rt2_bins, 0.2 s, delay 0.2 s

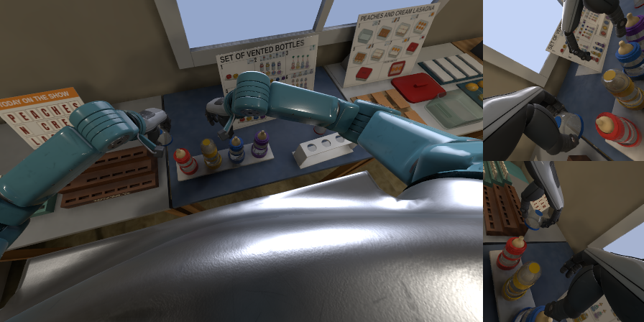R 420 -31 211, 0 1 -100, 87 50 1, 62, tips 15 8 124, 22 85 126, 4 85 126. L 434 153 213, 9 18 -98, -90 43 0, 38, tips 15 -20 124, 21 -73 125, 4 -73 125. Base. Camera 95 -15 647, 41 -10 -91, -25 -97 0

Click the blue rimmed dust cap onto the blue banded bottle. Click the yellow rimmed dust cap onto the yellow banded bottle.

0 140 87 136 128 128 128 90 128 128 128 128 128 128 128 128 128 122 88 131 128 128 121 194 128 128 128 128 128 128 128 128 128 128 128 128
